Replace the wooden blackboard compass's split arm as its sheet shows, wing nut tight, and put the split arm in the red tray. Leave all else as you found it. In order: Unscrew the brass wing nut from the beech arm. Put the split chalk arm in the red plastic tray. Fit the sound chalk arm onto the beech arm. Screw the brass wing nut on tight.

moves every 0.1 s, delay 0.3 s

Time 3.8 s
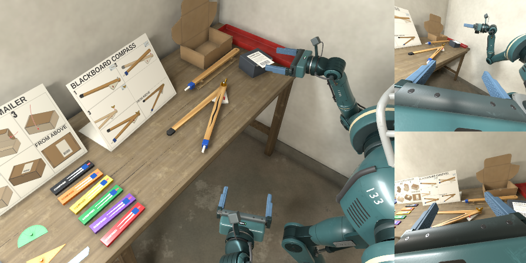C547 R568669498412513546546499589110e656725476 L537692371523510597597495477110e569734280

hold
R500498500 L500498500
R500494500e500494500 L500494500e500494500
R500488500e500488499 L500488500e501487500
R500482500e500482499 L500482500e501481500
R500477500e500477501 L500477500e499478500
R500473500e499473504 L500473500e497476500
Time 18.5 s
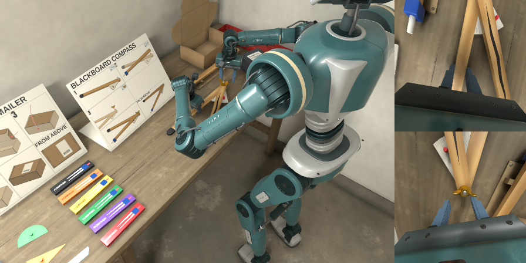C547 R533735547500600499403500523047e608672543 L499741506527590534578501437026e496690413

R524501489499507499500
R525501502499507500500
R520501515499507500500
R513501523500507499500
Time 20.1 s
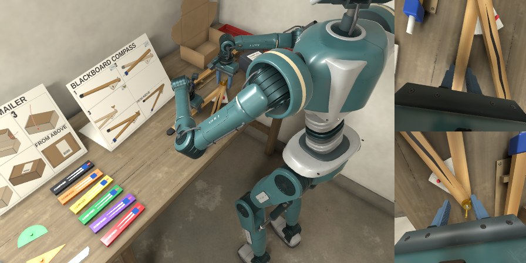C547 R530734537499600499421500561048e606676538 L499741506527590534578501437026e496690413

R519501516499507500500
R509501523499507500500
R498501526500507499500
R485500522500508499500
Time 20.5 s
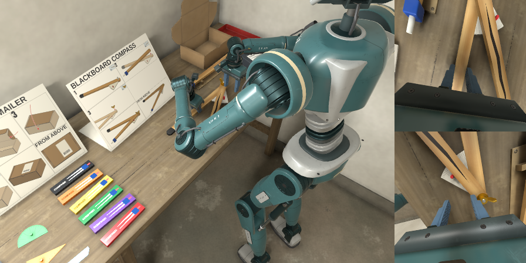C547 R539734534499600500427499569048e614679541 L499741506527590534578501437026e496690413

R476500513500507500500
R473500501500507500500
R474500489501507500500
R479500479501507501500
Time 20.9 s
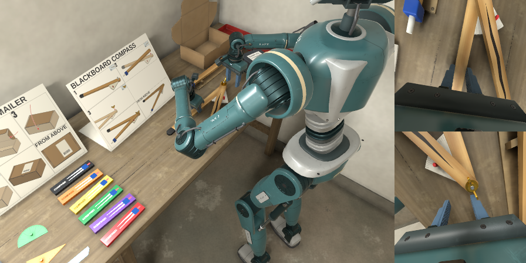C547 R539734543500600499435501576047e614677542 L499741506527590534578500437026e496690413

R486500474500507501500
R500501474499506500500e503511493
R514501477500506500500
R521501488500507500500
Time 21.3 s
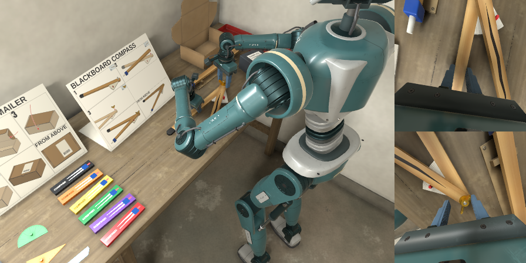C547 R529734540500600500444500583048e604676537 L499741506527590534578501437026e496690413

R524501503499507500500
R523501513499507499500
R519501519500507499500
R505500524500507500500
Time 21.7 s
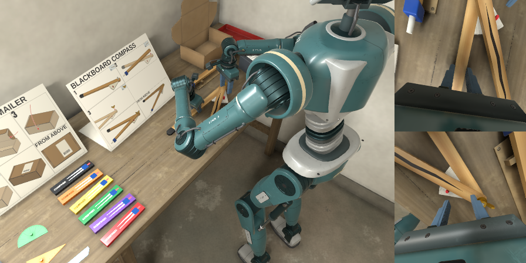C547 R533734531499600500452499588048e608680537 L499741506527590534578501437026e496690413

R491501526500507500500
R479500517500507499500
R472500506500507500500
R470500495500507500500
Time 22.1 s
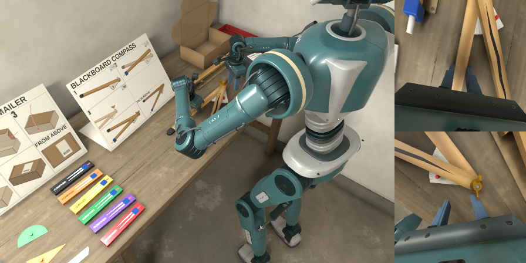C547 R540734538499600499462500592047e615681540 L499741506527590534578501437026e496690413

R472500489500507500500
R481500485500507501500
R493500486501506501500
R505502499500504500500
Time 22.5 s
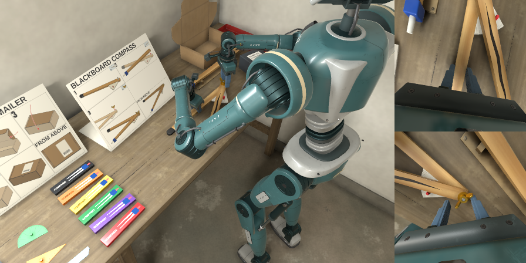C547 R531734542500600499471501596048e605677537 L499741506527590534578501437026e496690413

R512502515500501500460
R514502520500500500460e513503507
R512502517500501499460
R505501507500500500464
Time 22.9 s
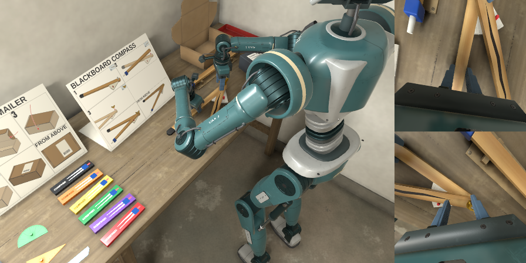C547 R526734537499600499481500598048e601677534 L499741506526590534578501437026e496690413

R501501503
hold
hold
hold
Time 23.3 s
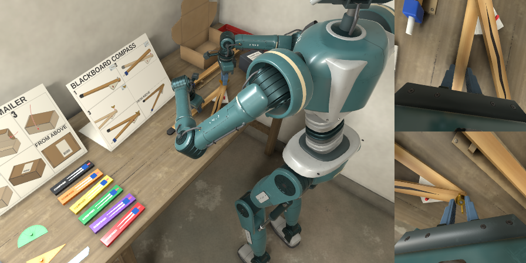C547 R530734544499600500481500598018e605678537 L499741506527590534578501437026e496690413

hold
R500501500499488500500
R500501499499475500500
R500501499500464500500
R500501499500455500500
R500501500500451500500
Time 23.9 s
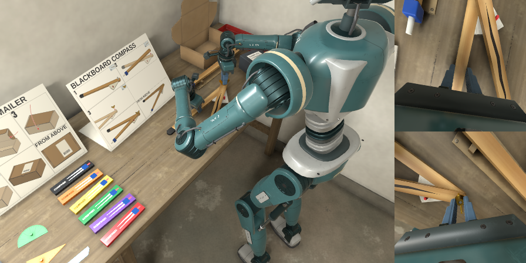C547 R530734544499600500474500597017e606678537 L499741506527590534578501437026e496690413

R500501500500451500500
R500501500500452500500e499495503
R500501500500452500500
R500500500500457500500
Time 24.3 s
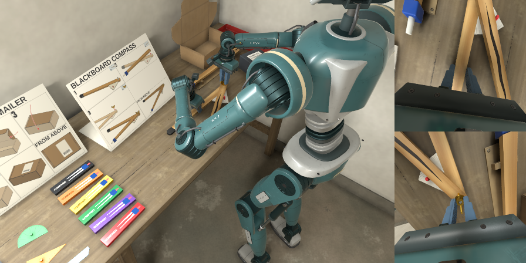C547 R530734544499600500423499563017e606674540 L499741506527590534578501437026e496690413

R500499500500463500500
R500497500499474499500
R500496500500485499500
R499497500500494500500
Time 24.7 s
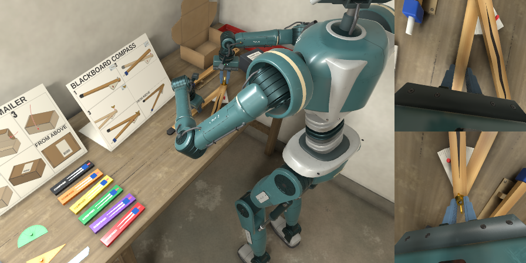C547 R531734544499600500400499506017e606672542 L499741506527590534578501437026e496690414

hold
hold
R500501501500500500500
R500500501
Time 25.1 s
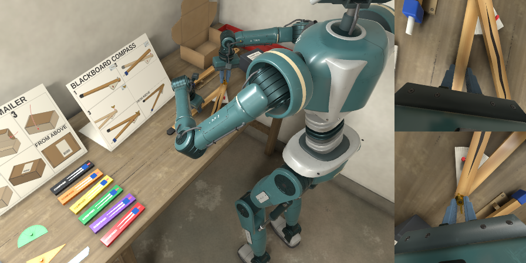C547 R531733544499600500404499473017e606670543 L499741506527590534578501437026e496690413

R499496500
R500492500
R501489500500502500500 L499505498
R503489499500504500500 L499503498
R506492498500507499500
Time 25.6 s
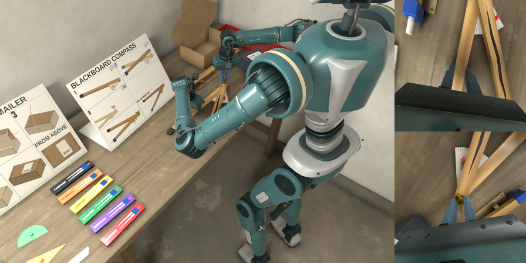C547 R531732543499600499404499472017e606669543 L499741506527590534578501437026e496690414

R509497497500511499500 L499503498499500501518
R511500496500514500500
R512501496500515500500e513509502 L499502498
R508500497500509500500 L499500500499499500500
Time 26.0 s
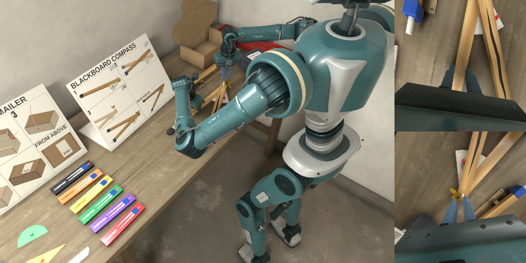C547 R533728543499600500402499480011e608668545 L499741506527590534578501437026e496690413

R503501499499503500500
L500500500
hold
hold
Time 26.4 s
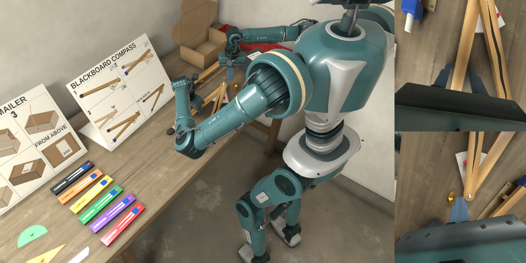C547 R537728541499600500400499497000e612671546 L499742506526591533578500438044e496690413

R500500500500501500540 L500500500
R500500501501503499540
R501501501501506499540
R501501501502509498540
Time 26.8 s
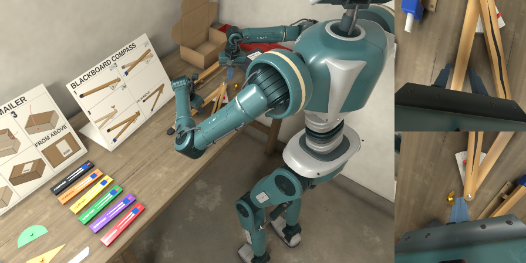C547 R537728542499600499400499497000e612671546 L499742506526591533578500438044e496690413

R501502502502512497540
R501502502503514497540
R502502502503516496500
R502502502503517496500
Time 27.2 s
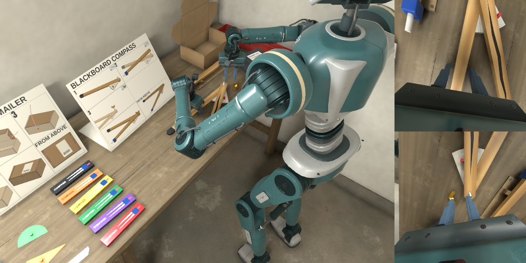C547 R537728542501600501400501508031e611671545 L499742506526591533578500438044e496690413

R502502503503517496500
R501502503503517496500
R501502502503517496500
R502502502504517496500
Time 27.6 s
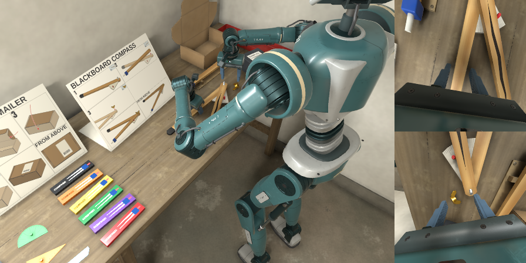C547 R538729543508600504406506532066e609671544 L499742506526591533578500438044e496690413

R502502502504517496500
R502502502503517496500
R502502502503517497500
R502502501503517496500
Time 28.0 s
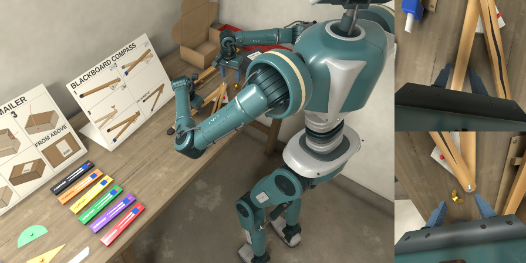C547 R538730544515599506418509556066e605671542 L499742506526591533578500438044e496690413

R502503501503517496500
R501502501503517496500
R502502502504517496500e492503492
R502502502504517496500
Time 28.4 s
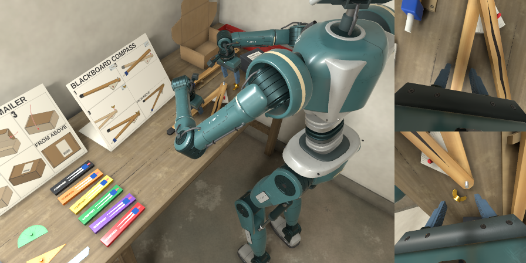C547 R539731545523597505436511576066e602671540 L499742506526591533578500438044e496690413

R502502501503517496500
R501502501503517496500
R502502501503517496500
R502502501503517496500
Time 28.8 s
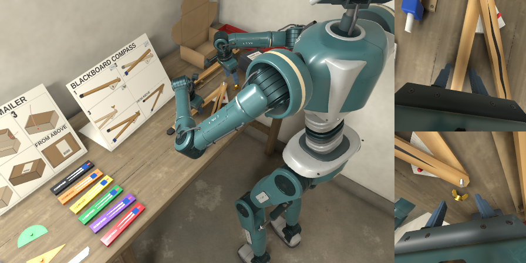C547 R540732546530595503458510590066e599672536 L499742506526591533578500438044e496690413

R501502501504517496500
R501502501504517496500
R501501501503516497500
R501501501503515497500
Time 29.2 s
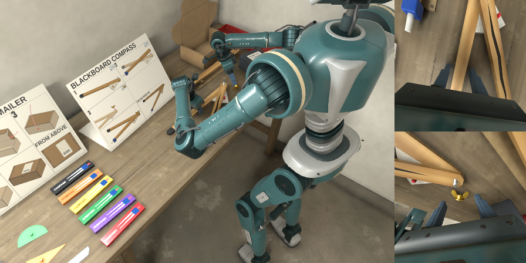C547 R541733546536593499484507598066e595671534 L499742506526591533578500438044e496690413

R501502500502513497500
R501502500502510498500
R500501500501507499500
R500500501501504499500
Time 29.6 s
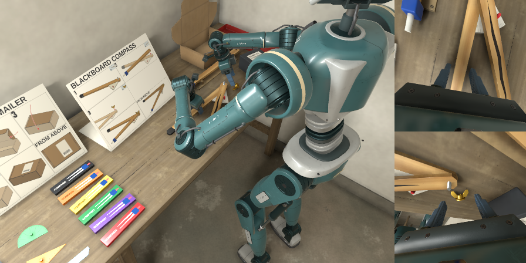C547 R541734547540592494508503600066e591670531 L499742506526591533578500438044e496690413

hold
R500500500
hold
hold
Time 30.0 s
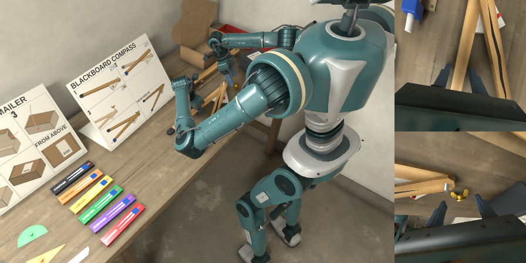C547 R541734547541591492517501599066e589669530 L499742506526591533578500438044e496690413

hold
R502503500
R504506499
R506511499
R508515498
R508516498
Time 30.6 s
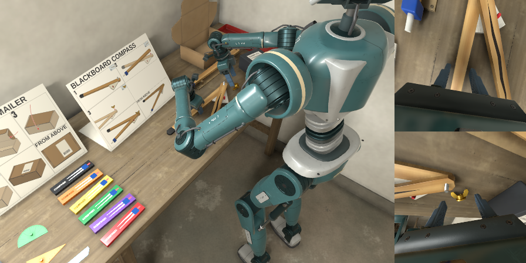C547 R541734547541591492517501599066e590669530 L499742506526591533578500438044e496690413

R506514499
R504510499
R503506499
R502503500
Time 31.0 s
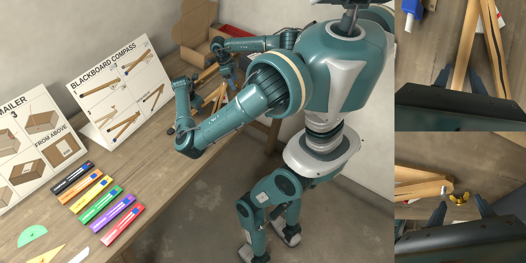C547 R544740546541591492517501599066e592673530 L499742506526591533578500438044e496690413

hold
R501502500499500499460
R501502500499500499460
R501502500500501500460
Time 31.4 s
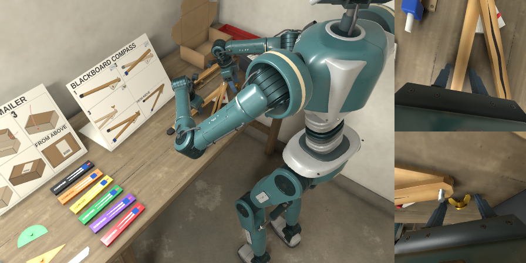C547 R546743546541591493517501599066e593674530 L499742506526591533578500438044e496690413

R501502497499501500460
R501502498499500500460
R500502499499500500490
R500502499499500500490
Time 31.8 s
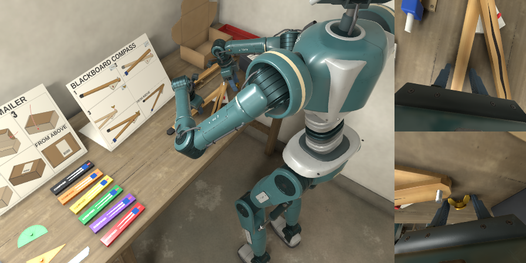C547 R546743547541591493517500599053e593674530 L499742506526591533578500438044e496690414

R500502499499500500490
R500501499
R500499499
R500496499
R500491500
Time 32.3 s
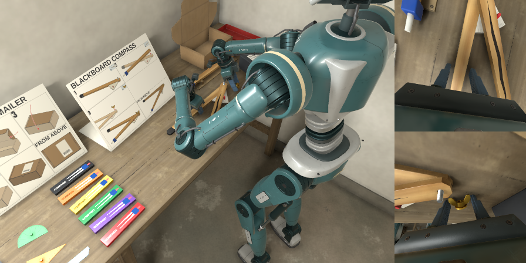C547 R546743546541591493517500598049e593673530 L499742506526591533578500438044e496690413

R500488500
R500490500
R500493500
hold
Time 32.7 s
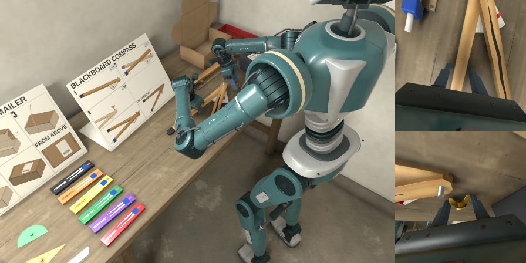C547 R546740546541591492517501599049e594673531 L499742506526591533578500438044e496690413

R500498500
hold
hold
hold
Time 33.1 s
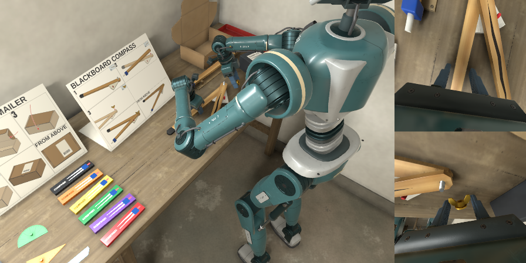C547 R546738546541591492517501598049e595673532 L499742506526591533578500438044e496690413

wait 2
R500500500500500501500
R500500499500499503500
R500501498501498506500
R500501496501498509500e521513507
R500502495501498512500
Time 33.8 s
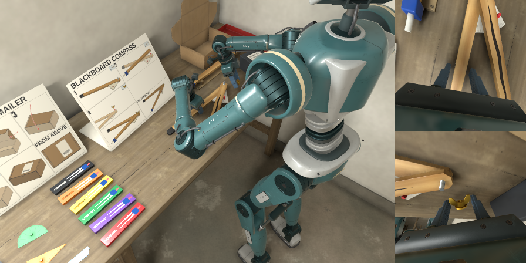C547 R546738546540591492517501599049e595673533 L499742506526591533578500438044e496690413

R499501495501497515500
R500501495501497516500
R500501494501497517500
R500502493501497518500
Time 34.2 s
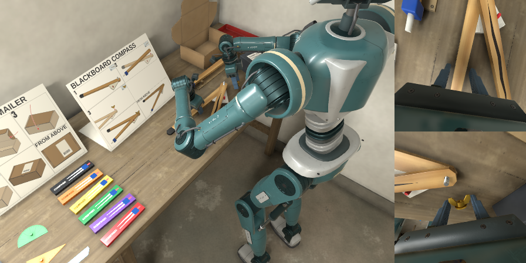C547 R546738544526596495513502599049e604678536 L499742506526591533578500438044e496690413

R499501493501497518500
R499501494501497517500
R499501494501497517500
R499501494500497518500
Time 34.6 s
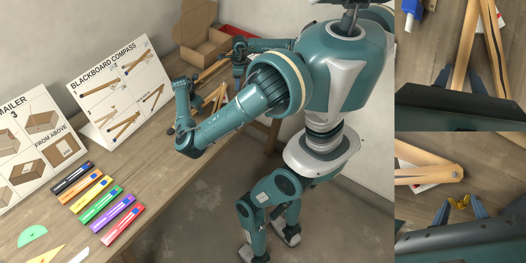C547 R546738542503600497509503600049e619683539 L499742506526591533578500438044e496690413

R499500494501497518500
R499500494501497518500
R499500494500497519500
R499501494500497519500
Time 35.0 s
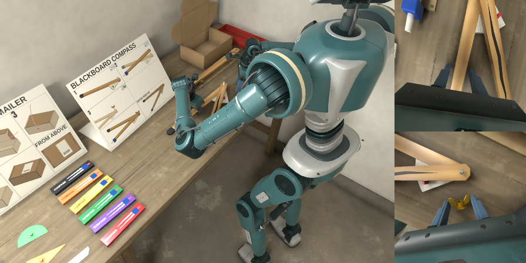C547 R545738539474597497503503600049e633688539 L499742506526591533578500438044e496690413

R499501494500498518500
R499500494500498518500
R499500494500498518500
R499500495500498518500
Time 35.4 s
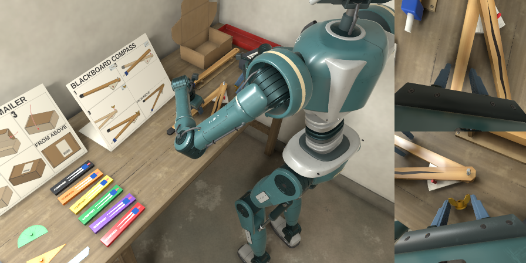C547 R545738536449586496497503600049e647691537 L499742506526591533578500438044e496690413

R500500495500498518500
R500500495500498518500
R500500495500498516500
R500500496499499513500
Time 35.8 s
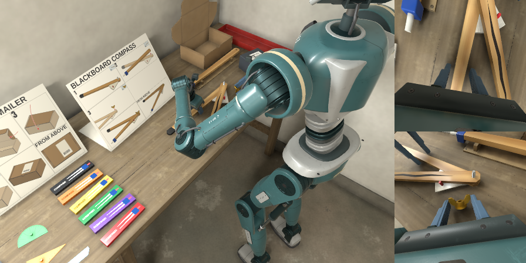C547 R544738533428569494494502600049e658692533 L499742506526591533578500438044e496690413

R500500498499499511500
R500500498500499508500
R500500499500500504500
R500499499500500502500
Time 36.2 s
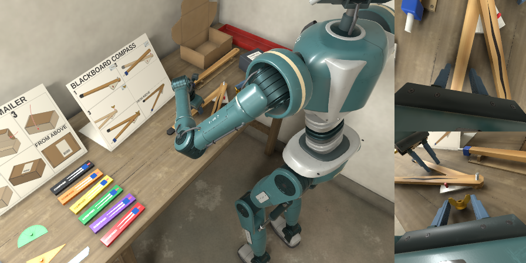C547 R545738532415551492491501600049e664692530 L499742506526591533578500438044e496690413

hold
hold
R499500500
hold
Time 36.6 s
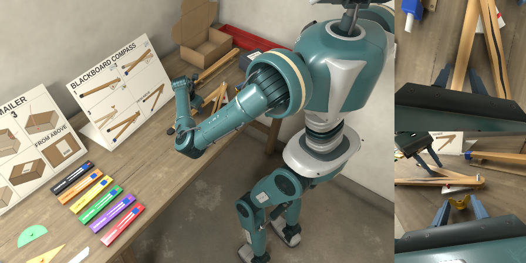C547 R545738531412546492491501600049e665691532 L499742506526591533578500438044e496690413

R500500500
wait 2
R500501500 L499497499
R500503500 L497492497
R500503500 L495485495
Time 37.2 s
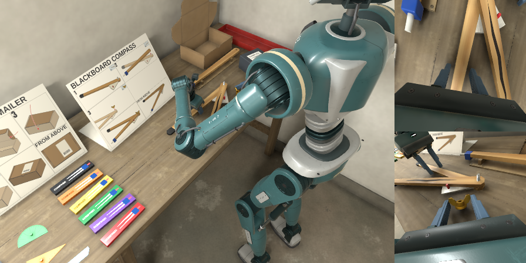C547 R545738531412546491491501600049e665691532 L499742506526591533578500438044e496690413

R500502500 L494480494
R500502500 L492475495
L490472499
L491478510
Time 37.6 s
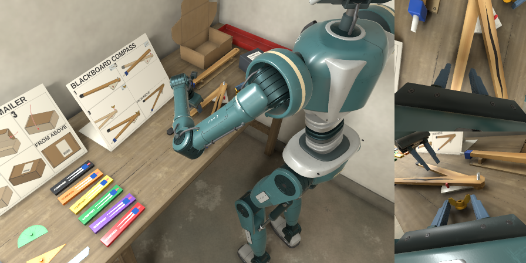C547 R545739531412546492491501600049e665691532 L498737504526591533578500438044e495689412

R500500500500500500515 L493487522
L494495534501500499500
L493498542
L493499545
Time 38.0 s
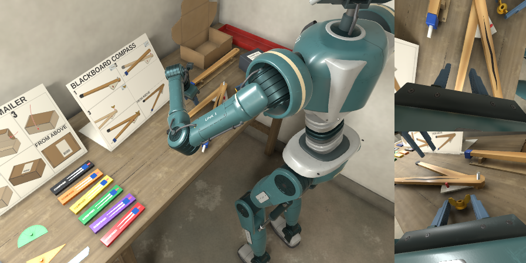C547 R545739531412546492491501600049e664691532 L494727506526591533578500438044e491685413

L494498544501500500500
R500496500 L495497536
R500491500 L495497528
R500484500 L496497518500500500500
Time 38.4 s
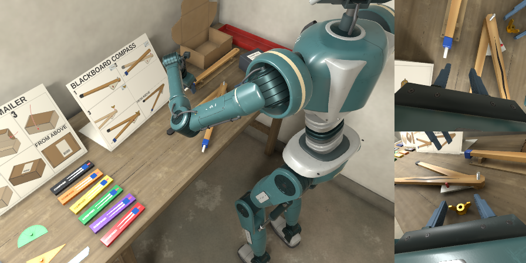C547 R544739531412546492491501600064e664691532 L491726524527590534578500438044e492684430

R500477500 L497497512
R498472499500498499500
R496470497500495497500
R494475496501491496500
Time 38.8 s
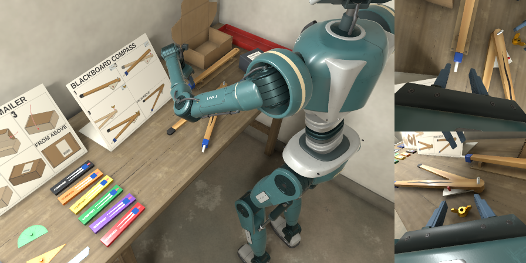C547 R544734531412546491491501600064e666691531 L489725535528590534578499437044e494680443

R492482494501487495500
R490489492501485493500
R489492491502484492500
R490495491503484493500 L500500500
